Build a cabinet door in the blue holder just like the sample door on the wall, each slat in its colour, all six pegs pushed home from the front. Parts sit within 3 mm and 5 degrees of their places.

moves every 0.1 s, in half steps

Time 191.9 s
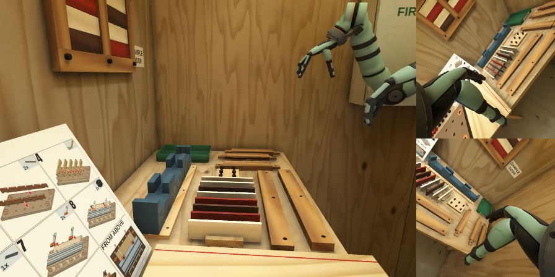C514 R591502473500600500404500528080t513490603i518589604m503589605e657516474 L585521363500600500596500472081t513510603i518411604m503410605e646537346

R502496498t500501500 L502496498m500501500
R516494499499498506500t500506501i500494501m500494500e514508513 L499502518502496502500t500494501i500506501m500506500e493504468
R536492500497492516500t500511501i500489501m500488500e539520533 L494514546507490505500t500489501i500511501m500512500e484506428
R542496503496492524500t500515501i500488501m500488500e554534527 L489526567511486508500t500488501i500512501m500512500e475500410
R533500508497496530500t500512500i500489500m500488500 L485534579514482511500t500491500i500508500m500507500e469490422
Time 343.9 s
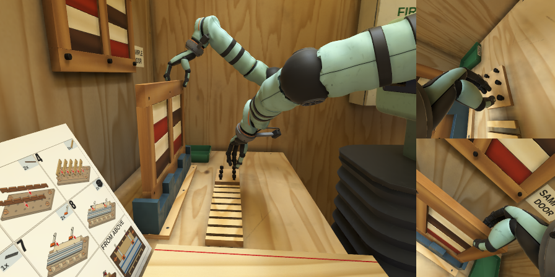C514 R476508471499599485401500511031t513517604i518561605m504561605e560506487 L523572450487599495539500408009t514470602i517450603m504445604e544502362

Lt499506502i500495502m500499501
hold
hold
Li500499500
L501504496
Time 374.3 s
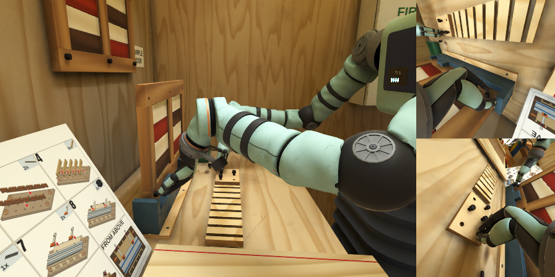C514 R513581471488599506465501406006t513530604i518548605m503549605e597540492 L477564383428564474485449415010t513477605i512444605m505464562e549527320

hold
R502480498 Lt500501500i500499500
R502464498
R502466498505500505500
R500474498510500510500 L502496498
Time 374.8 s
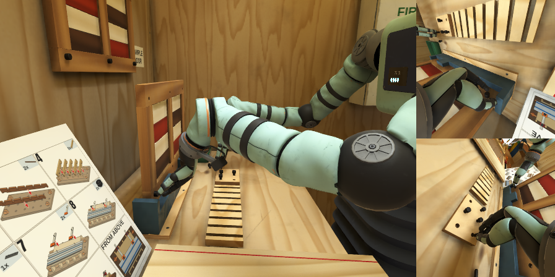C514 R513576471486599508465502406006t513530604i518548605m503549605e597539494 L477564383428564474485449415012t513478605i513443605m505464562e549527320

R500480500517500517500
R498484500525500522500
R498488500528500525500
R498490498528500525500
R498490498528498525500
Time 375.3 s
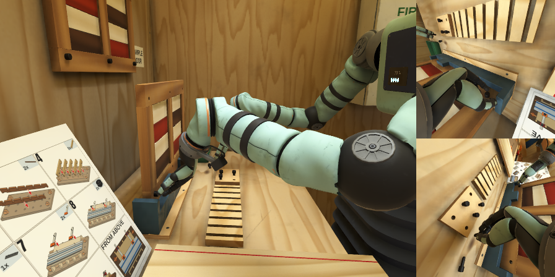C514 R512572472467590529463516408006t513530604i518548605m503550605e602542494 L477564383428564474485449415012t513478605i513443605m505464562e549527320

R496492497531498523500
R496494499532498524500
R498496500533496522500e517518483 L506498499
R496494499531492521500 L530498501502498498500
R496496499531490519500 L554500507505496495500
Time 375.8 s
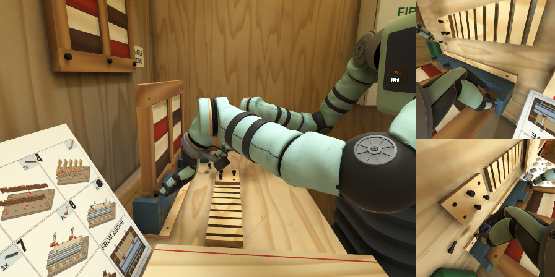C514 R510571473448569551461534414006t513530604i518548605m503550605e608546490 L479564383429565474485450415012t513478605i513443605m505464562e550528319

R496496499531490519500 L568504530512490490500
R494498501531488519500 L574504555519482483500
R493500503532486518500 L567500574522478479500
R491500503530482517500 L556498589522478479500
R491498505528480517500 L547494595522478479500e500502569
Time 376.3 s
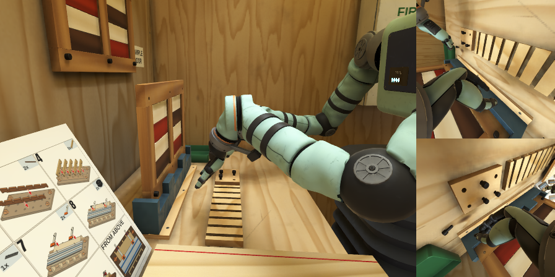C514 R507570474431542559465552422006t513530604i518548605m503550605e611546491 L497565399444579476494467406012t513478605i513443605m505464562e554534328

R491500507528478515500 L540490598522478479500e483478562
R489500504526474515500 L532490601522478479500e479466563
R489498504522472514500 L526492600521476481500e492476574
R486496508520470514500 L522492595519476481500
R486496508518470513500 L519494590519476481500e504476574
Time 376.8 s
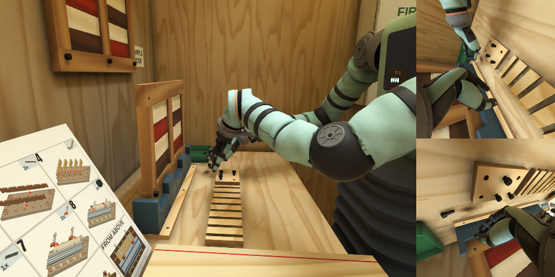C514 R502570476413518547475565428006t513530604i518548605m503550605e612541498 L506565427465592481511484402012t513478605i513443605m505464562e552529347

R485496508516468515500 L516498584521474483500e498466560
R483494507514466515500 L516502576521472483500e495462552
R480492509514466515500 L514506563521472483500e497464544
R480492511512466514500 L512512551519474485500e500470538
R478492510510466514500 L508524534514484490500e505480531
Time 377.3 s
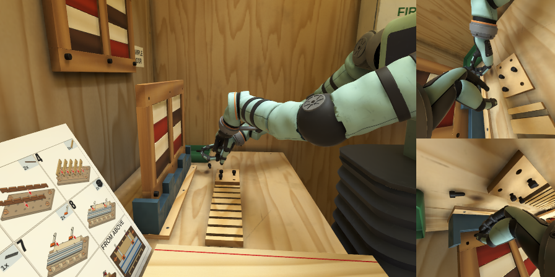C514 R497568478402500519487572432006t513530604i518548605m503550605e607528508 L510567448485598492535497406012t513478605i513443605m505464562e552519362

R476490512508468514500 L507532521509492495500e506488523
R472490511504474511500 L505520509
R472492507503484507500
R481492503i500496498m500496498
R496494499502498500500
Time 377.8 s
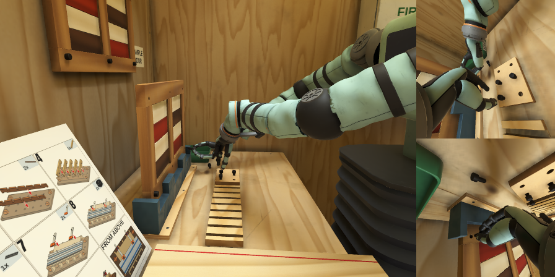C514 R489567480400491500494574433005t513530604i518548605m503549605e596516511 L511572451487599495538500408012t513478605i513443605m505464562e553518365

R503496496
hold
hold
hold
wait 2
L503496496
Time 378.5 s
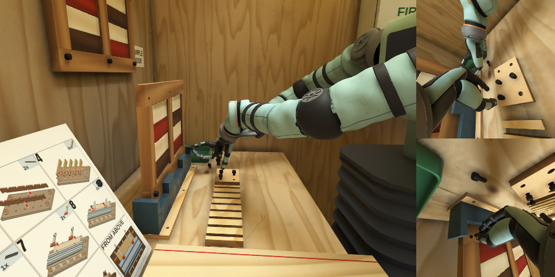C514 R489567480400491499494575434005t513530604i518547604m503549605e596516511 L511572451487599495538500408012t513478605i513443605m505464562e553518364

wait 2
Lt500501500i500498500m500500501
Lt500508501i500490501m500499508
Lt500519501i501481501m498488529
Lt500527499i504474499m497469539
Lt500524497i505479498m498451531
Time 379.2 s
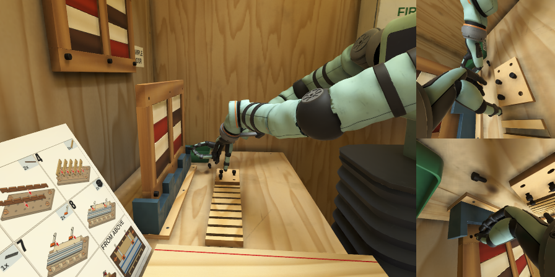C514 R489567480400491499494574434005t513530604i518547604m503549605e596516511 L511572451487599495538500408055t513500605i515420606m503445599e553518364

Li504487498m500463514
Lm501476502
Lm501490499
Lt500502500
R500496498500498500500 L503498496500494500500t500489502i500504501m500505500
